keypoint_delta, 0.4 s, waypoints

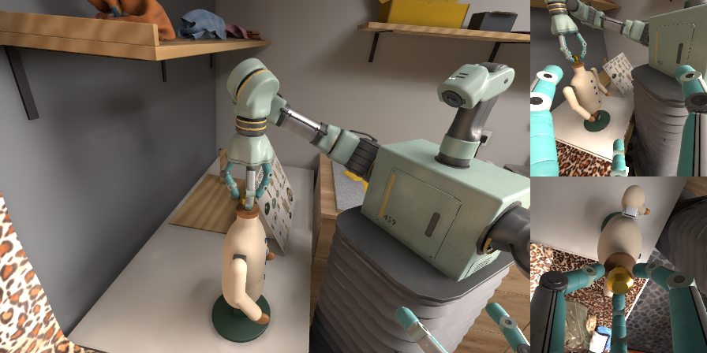R -15 324 517, 0 100 0, 93 0 -38, 41, tips 0 -28 146, 25 14 146, -24 14 147. L 248 326 208, -21 7 98, 90 -37 22, 142, tips 0 82 147, 71 -41 147, -71 -41 147. Base. Camera 731, 4 47 88, 100 -8 0

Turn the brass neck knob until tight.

R500499498510500439491500562t500500500i500500500m501500500 L500500500500500500500500500 B500500500
